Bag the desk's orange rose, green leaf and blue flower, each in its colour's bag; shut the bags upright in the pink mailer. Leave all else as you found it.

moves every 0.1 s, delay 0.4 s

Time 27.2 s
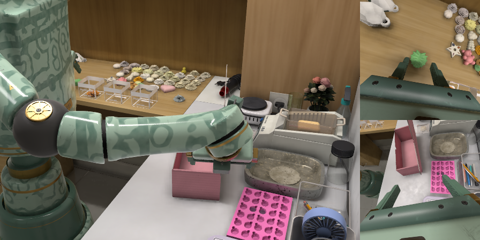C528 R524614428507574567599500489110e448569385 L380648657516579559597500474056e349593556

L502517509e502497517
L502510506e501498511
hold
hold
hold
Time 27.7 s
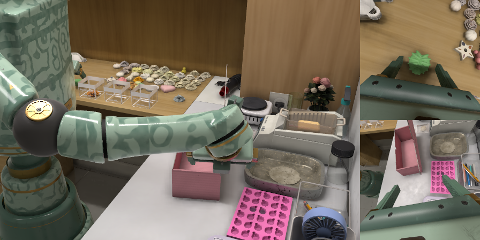C528 R524614428507574567599500489110e448569385 L381662663516579559597500474084e352593565

L500501501500500499496
hold
L500502501500500500500
L501502501500500500496
hold
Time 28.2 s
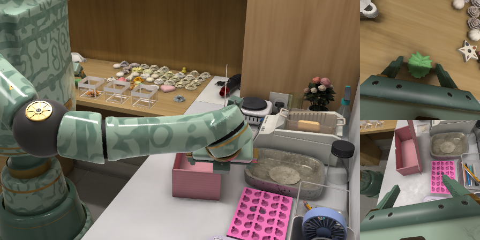C528 R524614428507574567599500489110e448569385 L382664664516579559597500474083e352593568

L501501501500500500496
hold
L500501501500500499496
hold
L500502500500500500496
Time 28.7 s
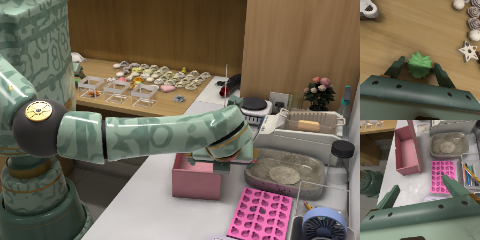C528 R524614428507574567599500489110e448569385 L382664664516579560597500474072e352593568

hold
L500501500500500500496
hold
L500501500499500500496
L500492500498499500505
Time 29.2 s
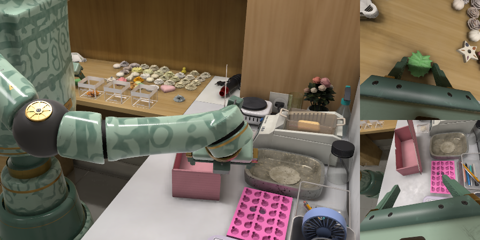C528 R524614428507574567599500489110e448569385 L382664664516579560597500474065e352593568

L499475499495496499500
L502462496492492499500e489487502
L510460490490490499500e492489503
L520468482489489499500e497494505
L530479474487488499500e502499507
L536488469486487499500e507505510
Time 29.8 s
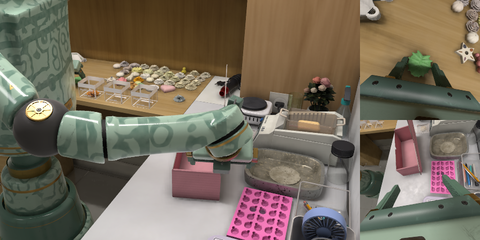C528 R524614428507574567599500489110e448569385 L382659664514580558597499477063e350591568

L539491467486487499500e510507514
L540492466487488499500e512507516
L540492466486488499500e514506520
L540492466486487499500
L541491465486487499500
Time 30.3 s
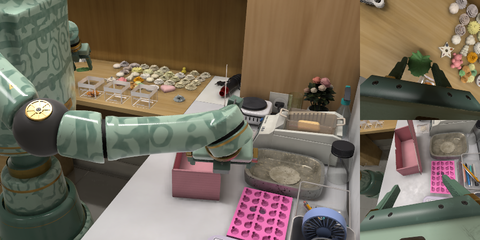C528 R524614428507574567599500489110e448569385 L394645653506591541600494499063e349589571

L540492466486488499500
L539494467487489499500e519499529
L536497469489490499500e520500525
L533501472490491500500e520501521
L524503479493494500500
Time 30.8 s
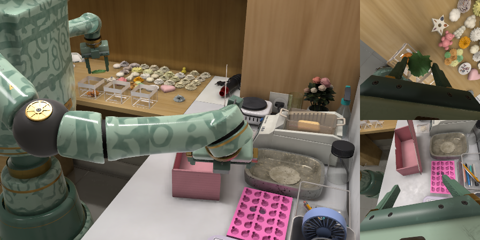C528 R524614428507574567599500489110e448569385 L415641635500598519597495524063e356591582

L511502490497497499500
L503500497499499499500
L500499500
hold
L500507501
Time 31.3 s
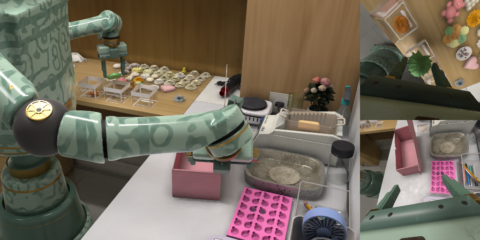C528 R525614428507574567599500489110e448569385 L433640620499600501591500541063e366591594

L501520502
L502530502
L501535501e509520481
L500533500e508518481
L500528500e507513486
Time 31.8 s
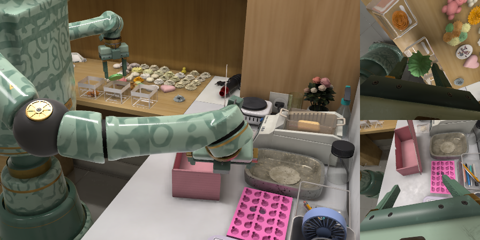C528 R524614428507574567599500489110e448569385 L434642620500600500591500542063e366592593

L500519500
hold
L500501500
hold
hold
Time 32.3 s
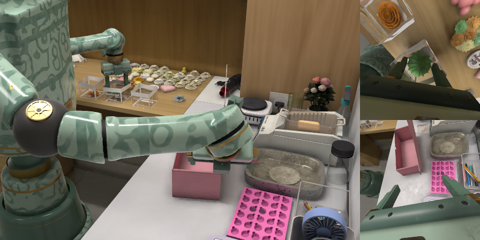C528 R524614428507574567599500489110e448569385 L434659620500600500591500542063e371601585

L500500500500500500510
L500500500500500500504
hold
hold
hold
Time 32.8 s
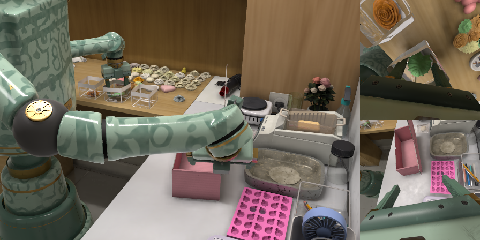C528 R524614428507574567599500489110e448569385 L434661620500600500591500542064e371602585

hold
hold
L500499500500500500490
L500499500500500500490
L499500500500500500490
L499500500500500500490
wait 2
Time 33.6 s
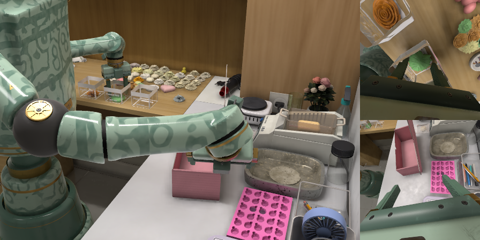C528 R524614428507574567599500489110e448569385 L435661620500600500591500542057e371602585

L500489500
L500471501
L504461500501501500500
L512462498502503500500e502487521
L525471496505505501500e514493522
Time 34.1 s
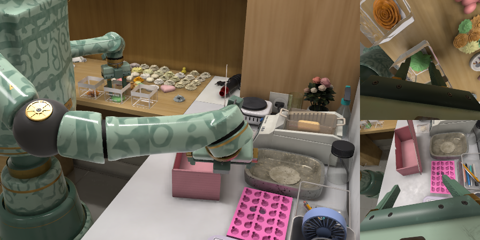C528 R524614428507574567599500489110e448569385 L434660620500600500591500542047e371601585

L539485494508507501500e528500522
L547494493510509501500e537504521
L549497493511510501500e542505518
L548496493511510501500e544504515
L548496493510510501500e545503512
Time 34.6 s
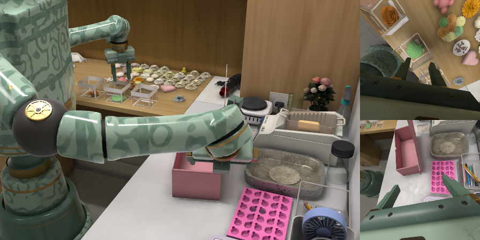C528 R524614428507574567599500489110e448569385 L442643619499600507593498536047e372596594

L546498493511510501500e544503507
L544500494512511500500e540504503
L539503495512512500500e535504499
L533507495512512501500
L530508496513512501500
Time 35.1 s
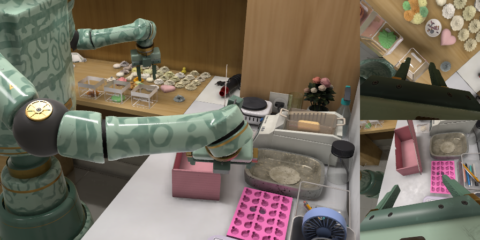C528 R524614428507574567599500489110e448569385 L469642616499596526598496518047e395598603

L527510496513512500500
L526510496512512500500
L525510496512512501500
L520508497509509501500
L509504498504505500500
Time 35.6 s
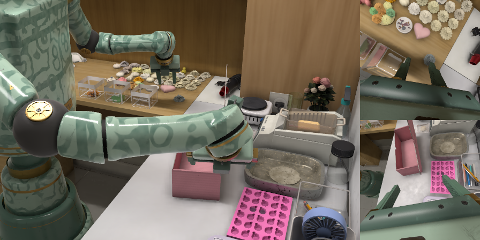C528 R524614428507574567599500489110e448569385 L488645614505587549600497496047e414599603

hold
hold
hold
L500513504500500500523
L501525509
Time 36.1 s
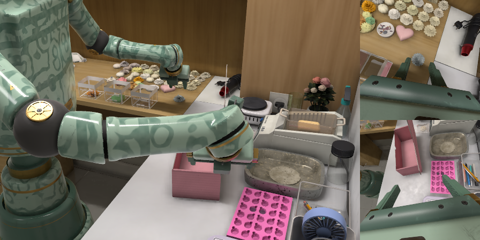C528 R525614428507574567599500489110e448569385 L498648613512579560598500481047e423599601

L501528511
L501525511
L501522510
L501518509
L501510505
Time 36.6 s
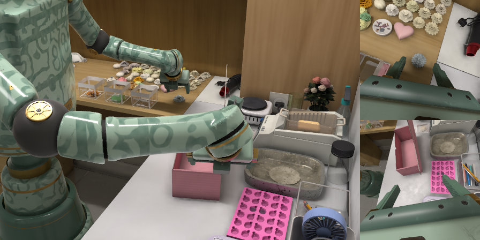C528 R524614428507574567599500489110e448569385 L498655615512579561598500481070e423599602

L500503501
hold
hold
L500501500
L500502500
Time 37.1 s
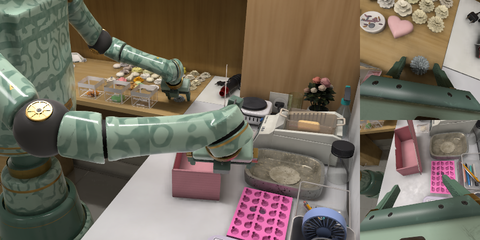C528 R524614428507574567599500489110e448569385 L498664620512579560598500481070e425599601

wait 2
L499502500500500500496
hold
L500502500499500500496
L500502500499500500496
hold
L500502500500500500496
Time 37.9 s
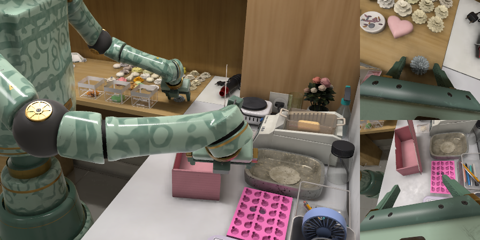C528 R524614428507574567599500489110e448569385 L498664620512578561598500481070e425599601

hold
L499502501500500500496
hold
L500502501499500500496
hold
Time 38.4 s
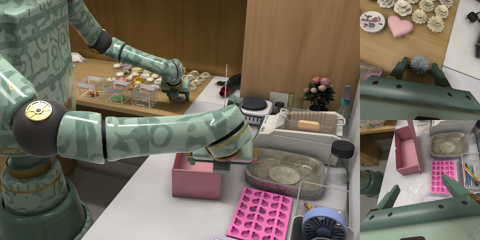C528 R524614428507574567599500489110e448569385 L498664619512579561598500481061e425599601

L500502501500500500496
hold
L500502501500500500496
hold
L500502501500500500496
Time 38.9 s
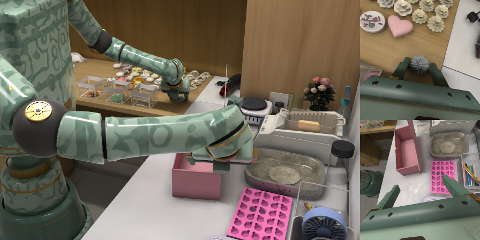C528 R524614428507574567599500489110e448569385 L498664619512579560598500481055e425599601

hold
L500502501499500500496
L499499501499500500505
L499485501498498499500
L499467500496496499500
L496458499493494500500
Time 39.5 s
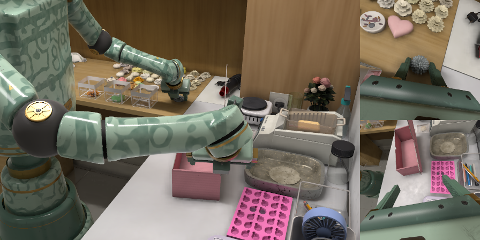C528 R524614428507574567599500489110e448569385 L498664619512579561598500481047e425599601

L493458498492492500500
L487467497490490499500
L482476496488488499500
L478484495487488499500
L477490494486488499500
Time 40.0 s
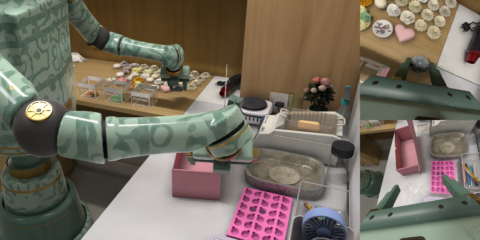C528 R524614428507574567599500489110e448569385 L497651619509583555599498487047e423597604

L477494493486488499500
L476496493486487500500e482502499
L476497493487487500500
L475497493487488499500
L473498493486488499500
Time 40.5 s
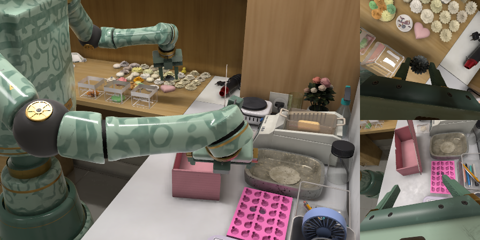C528 R524614428507574567599500489110e448569385 L487641616503594535599494509047e416596607

L470499492486488499500
L467502492489490499500e468503493
L467504493492493500500e468505489
L479503496495496500500
L493501498
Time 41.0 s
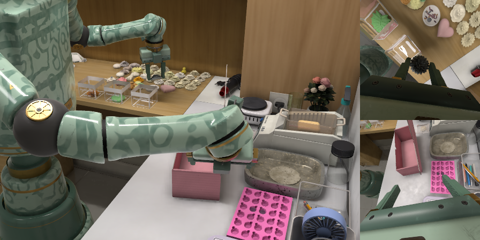C528 R524614428507574567599500489110e448569385 L474639612500599510594497533047e404596607

hold
hold
L501514501
L501528501500499500500
L501536500
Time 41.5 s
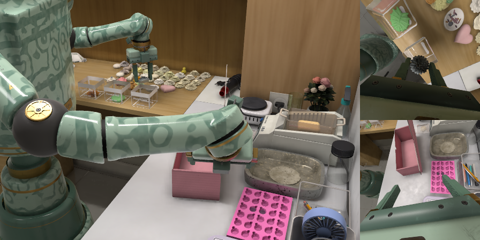C528 R524614428507574567599500489110e448569385 L463640609500600500591500541047e392597603

L501538500e502517478
L500533500e502514481
L500525499
L500514499
L500505500
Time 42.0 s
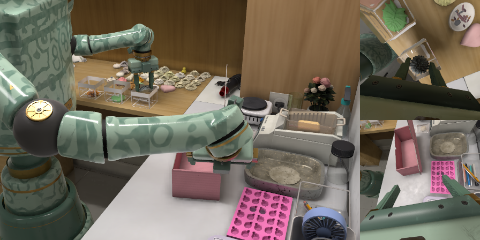C528 R524614428507574567599500489110e448569385 L464653610500600499591501542047e392602598

hold
hold
L499500500500500500510
L499500500500500500505
hold
hold
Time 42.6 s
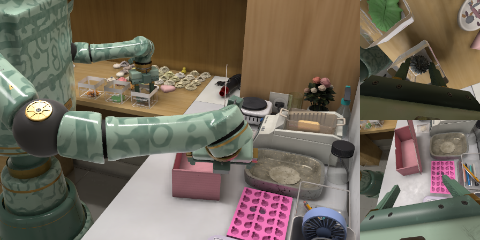C528 R524614428507574567599500489110e448569385 L464662609500600500591500542047e393606593

L500496500
L500480500
L499463501500501500500
L498459502500504498500e494488515
L496464502500507496500e491490510
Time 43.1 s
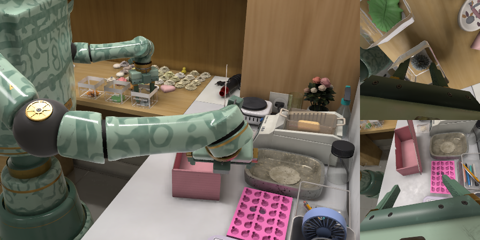C528 R524614428507574567599500489110e448569385 L463662610500600500591500542052e393606592

L494478502500511494500e486496500
L493491503500514492500
L493498504501515491500
L493500504501516491500
L492500503500516492500
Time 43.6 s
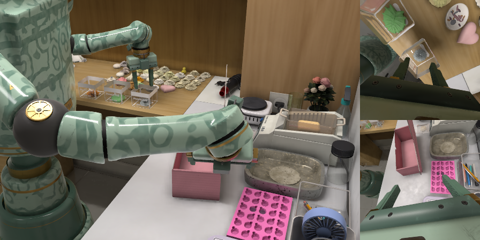C528 R524614428507574567599500489110e448569385 L463646610503600500593497537052e390601598

L492499503500515492500
L492499503501515491500e486503484
L492500503501516491500e487503483
L492500502500516491500e488501486
L492500502500515491500
